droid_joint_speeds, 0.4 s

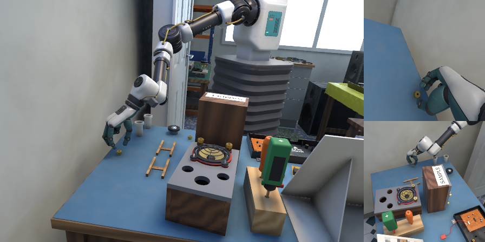R joints -30 65 66 30 -41 92, 193 -774 46, 0 0 -100, 10 -100 0, 25, tips 15 27 124, 24 67 125, 6 67 125, -10 40 66, -21 40 59. Torso joints 440. Base. Camera 986 -962 456, -82 45 -36, 46 89 7

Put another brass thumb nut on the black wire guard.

[0.13, -0.09, -0.09, -0.05, -0.01, -0.11, 0.74, 0.000, 0.000, 0.000, 0.000, 0.000, 0.000, 0.000, 0.000, 0.000, 0.000, 0.000, 0.000, 0.000, 0.000, 0.000, 0.000, 0.000, 0.000, 0.000]
